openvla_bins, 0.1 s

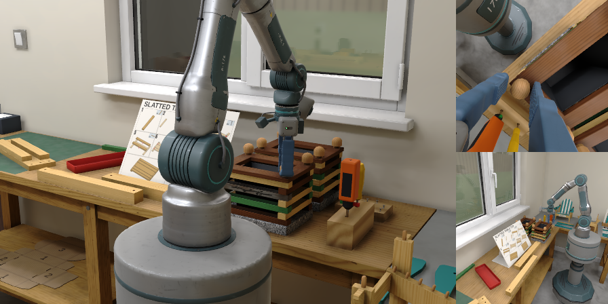R 154 44 1590, -1 97 26, -1 -26 96, 43. Base. Camera 647, 0 -96 -27

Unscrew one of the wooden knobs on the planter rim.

131 129 127 128 172 140 123 128 128 128
